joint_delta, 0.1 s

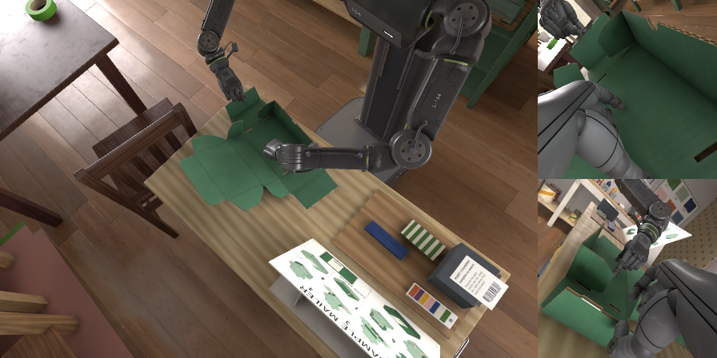R joints 44 63 -66 91 133 -49 -86, 469 -216 61, 8 37 -93, 17 91 38, 17, tips 14 19 88, 14 61 91, 5 36 62, -8 34 56, -18 33 50. L joints 53 23 -69 76 86 -62 -56, 501 12 11, 1 -1 -100, 9 100 -1, 62, tips 12 12 102, 13 -88 104, 5 -37 62, -8 -33 56, -18 -33 50. Torso joints 730. Base. Camera 779 454 1071, -17 -36 -92, -75 65 -11

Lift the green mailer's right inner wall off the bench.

R497492500491502499494502t501498504m500500499r500500500l500500500 L494494496484499503489485t500494502i502513503m500500500r500500500l500500501 T499
